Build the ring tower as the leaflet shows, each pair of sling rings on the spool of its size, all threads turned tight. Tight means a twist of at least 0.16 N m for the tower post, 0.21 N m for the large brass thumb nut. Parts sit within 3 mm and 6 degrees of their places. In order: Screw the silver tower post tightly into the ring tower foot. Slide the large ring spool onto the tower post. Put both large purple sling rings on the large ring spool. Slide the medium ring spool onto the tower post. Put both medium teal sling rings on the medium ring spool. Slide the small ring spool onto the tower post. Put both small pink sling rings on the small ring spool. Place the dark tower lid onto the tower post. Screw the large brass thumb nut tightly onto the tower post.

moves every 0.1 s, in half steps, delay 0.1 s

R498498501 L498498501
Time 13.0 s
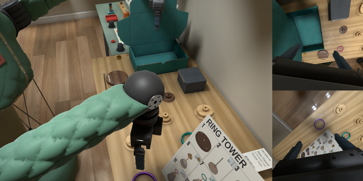C542 R498636343500600500518500598110e386600285 L520630516500600500482500402110e437591612

B495499500
B482497500
L491492499 B467495500
R485488499 B457494500
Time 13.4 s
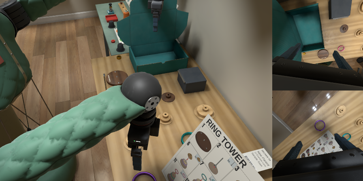C542 R494638343499600500518500598110e383600285 L516632517499600500482500402110e434591612

B456495499
B466496499
B481497500
hold
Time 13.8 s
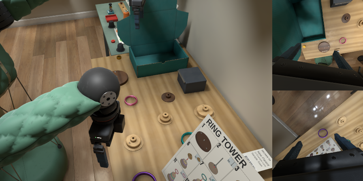C542 R474635344501600500518500598110e365599285 L496628517501600500482500402110e417591613

hold
hold
L484484503
hold
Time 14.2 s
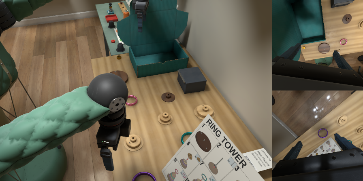C542 R477638344499600500518500598110e365600286 L500631517499600500482500402110e416591612

hold
hold
hold
hold
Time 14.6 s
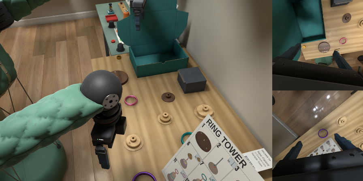C542 R476636344500600500518500598110e364600286 L498630517500600500482500402110e415591612

R492500526 L478516499
R483502555500498500500 L458538496499498496500
R479506584500490500500 L445564490498494488500
R479508603500482500500 L437580484496492478500
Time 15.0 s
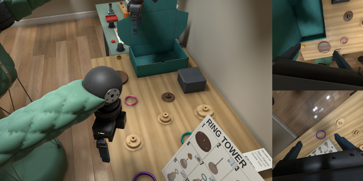C542 R474638351500600500517500599110e366600287 L493636516502600500483500401110e414593615

R478512616500476500500e550502533 L429592485497490473500e467536539
R477512621502474499500e554500538 L423592491496488472500e463536541
R476512619502474499500e556504539 L422586507496488472500e454538544
R475516621500474500500e564504547 L418586519496488472460
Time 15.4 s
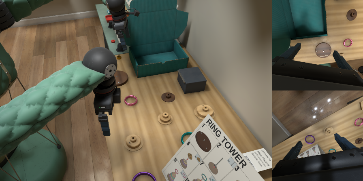C542 R470640376500600500499500600110e374600292 L478657514522598499491501400110e406601624

R476516617500474500500 L420582531496488472500
R476518617502474499460 L423582540498490471500
R476520619502474499500 L426584548501490472500
R477516614500474500500e567510563 L435578551501488472500
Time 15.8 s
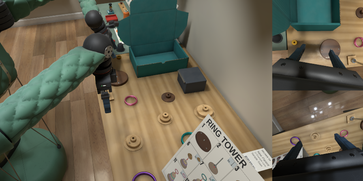C542 R465645403500600500479500598110e386600301 L461676522543590500500500400071e390610636

R476516617501474502500e567504568 L457570553499490475500
R476512617502474499500e567506574 L485560552502492480500
R476508619502474499500e566508578 L519548555502494487500
R477504614502476499500e564506583 L550532557
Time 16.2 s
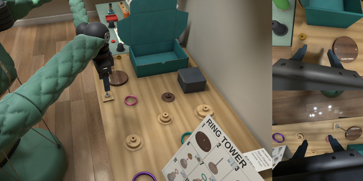C542 R460648429500600500460501592070e399601315 L454691533557582504507500400070e376618644

R477506614500476500500e559502583 L554522562
R477512604500478500500 L542512559
R480524581502484499500 L524506549
R484536557502492499500 L510504539
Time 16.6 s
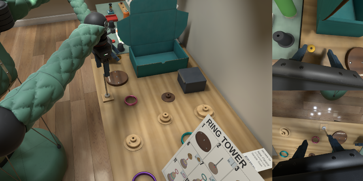C542 R455651453500600499445501584070e411600332 L465696547558581504508500400070e369619647

R491538529 L500500519
R495534510 L499496504
R499520503 L499496498
hold
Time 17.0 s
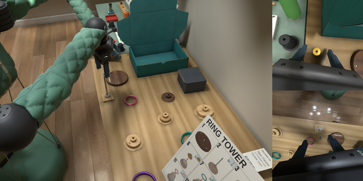C542 R454660459500600500444500583070e415605338 L466697550558581504508500400070e365619648

hold
R496496499
hold
hold
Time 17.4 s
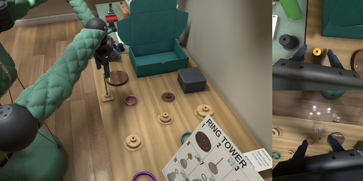C542 R454660459500600500444500583070e416606338 L465697551558581504508500400070e364619649

R497496497 L497494497
R496494495
R497494497500498500500 L497494497
hold
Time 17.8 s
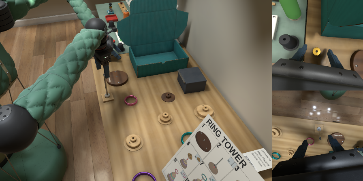C542 R454659459500600500444500583070e415606338 L465696550558581504508500400070e364619649

hold
R498510507
R499522515500500500460
R500530513500500500460
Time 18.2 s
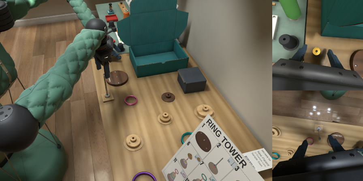C542 R454661460500600500443500582070e416606339 L465696550558581504508500400070e364619649

R500534506500500500460
R498540501502500499460
R497540499502500499474
R497532497
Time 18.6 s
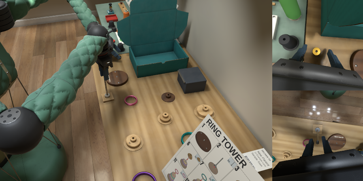C542 R454670461500600500443500582021e417611340 L465696550558581504508500400070e365619648

R497524499
R497512499
hold
hold
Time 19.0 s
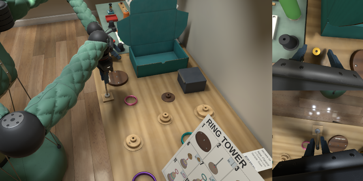C542 R454674461500600501443500582021e417614340 L465696550558581504508500400070e364619649

R497496499500500500479
hold
hold
hold
hold
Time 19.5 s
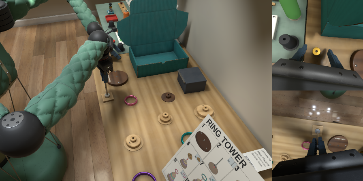C542 R454674461500600500443500582008e417614340 L465696550558581504508500400070e365619648

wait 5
R498474501e505484509
R499450503e504472511 Le509496497
R501436510500494500500
R503446520500486500500
